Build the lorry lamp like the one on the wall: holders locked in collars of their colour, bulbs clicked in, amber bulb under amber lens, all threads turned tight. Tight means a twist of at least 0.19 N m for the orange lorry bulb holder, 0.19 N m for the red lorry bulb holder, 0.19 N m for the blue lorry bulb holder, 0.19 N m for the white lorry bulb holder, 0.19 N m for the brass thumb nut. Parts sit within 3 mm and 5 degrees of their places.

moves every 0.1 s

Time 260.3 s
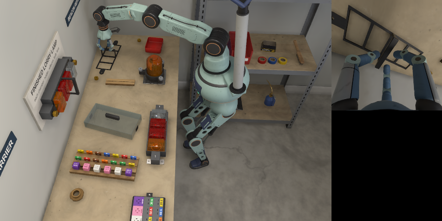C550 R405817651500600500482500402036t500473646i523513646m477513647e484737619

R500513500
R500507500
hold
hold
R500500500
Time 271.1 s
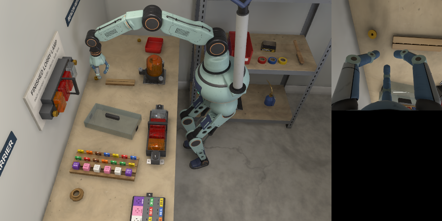C550 R402814588500600500587500450038t500473647i523513647m477514647e484719585

R467513537
R476515526
R487516513
R495510504
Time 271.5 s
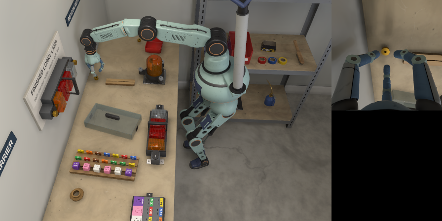C550 R394821597500600500587500450038t500473647i523513647m477514647e478738592

hold
R500500500500500500500
hold
R499500500
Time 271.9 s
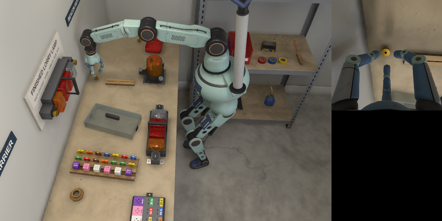C550 R393821597500600500587500450038t500473647i523513647m477514647e478739592

hold
hold
hold
hold
R499508499
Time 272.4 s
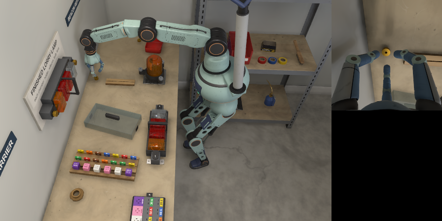C550 R393821597500600500587500450038t500473647i523513647m477514647e478740592

R498516497
R499520497
R499518499
R499515500
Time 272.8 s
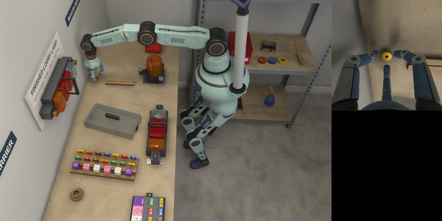C550 R393829596500600500587500450038t500473647i523513647m477514647e477746591

R500512500
R500506500
hold
hold
R500500500t500506500i496498500m504497500
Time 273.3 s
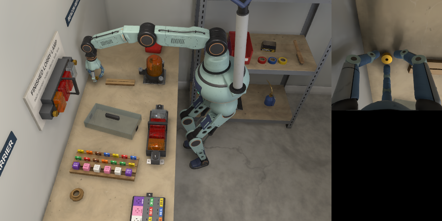C550 R393831596500600500587500450038t500473647i523513647m477514647e477748592

hold
Rt500506500i496497500m504497500
Rt500506500i496497500m505497500
Rt500506500i496497500
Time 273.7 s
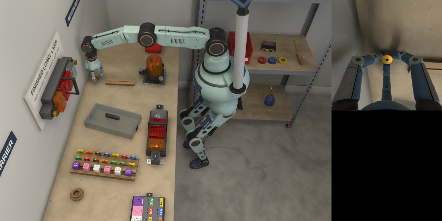C550 R393831596500600500587500450024t500481647i518510647m482510647e477748591

Rt500506500i495498500m505497500
Rt500504498i496498498m504498498
Rt500509495i489494494m512493494
Rt500514492i482489489m518489489
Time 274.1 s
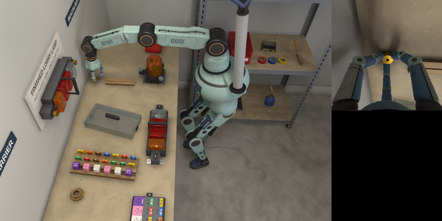C550 R393831596500600500587500450021t500483647i517510647m483510647e477748591

Rt500515492i481489489m520489488
R500499500
R501491498
R503482494500498500500i481489489
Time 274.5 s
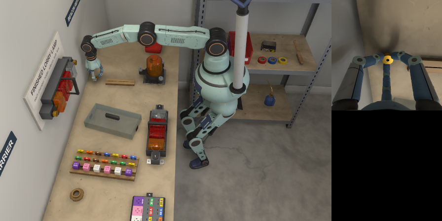C550 R393829596500600500587500450020t500484646i517510646m484509646e477746591

R511476482500494500500
R520475469500489500500
R526477460500487500500
R529481457500486500500
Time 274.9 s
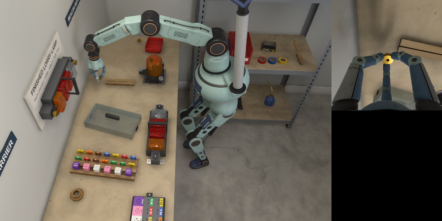C550 R402819582499600500594501465019t500485646i517510646m484509646e482726585

R529485456500486499500
R529487455500486499500
R529489455500486499500t500513494m520491489
R530489455500487499500
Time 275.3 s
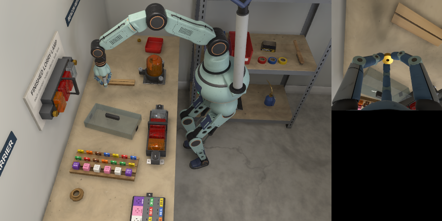C550 R413814565500600500599500483019t500484646i517510646m484509646e489710575

R530490455500487499500
R529491455500486500500
R529492454499486500500
R530493453499486499500
